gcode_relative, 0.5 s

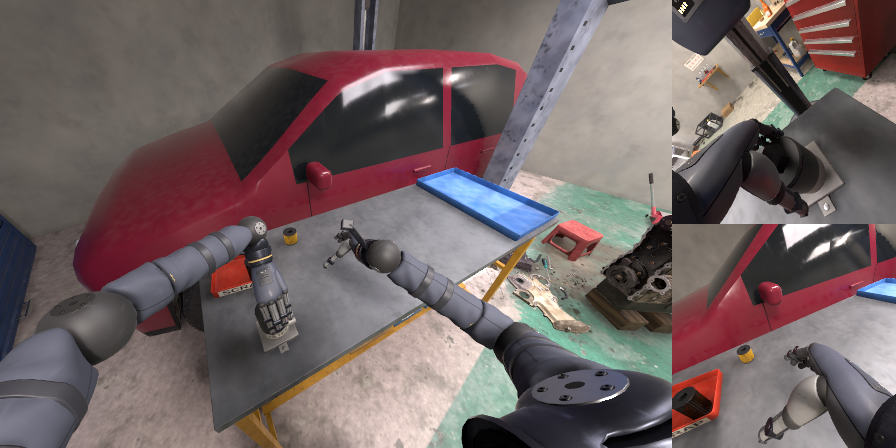R 586 -200 174, 44 56 -70, 79 -62 0, 96, tips 15 -12 123, 21 106 124, 4 106 125, -12 107 122, -28 104 102. L 503 15 103, 0 0 -100, 100 8 0, 96, tips 15 10 124, 21 -105 125, 3 -104 126, -13 -99 122, -28 -98 106. Base. Camera 131 -32 656, 73 -29 -62, -36 -93 0

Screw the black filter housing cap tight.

T2 G91 G1 X0.0 Y0.0 Z0.0 A0.0 B0.0 C0.0 S90.1
T2 M100 (thumb) 0.0 -1.3 0.3
T2 M100 (index) 0.0 0.9 -0.7
T2 M100 (middle) 0.7 3.3 0.5
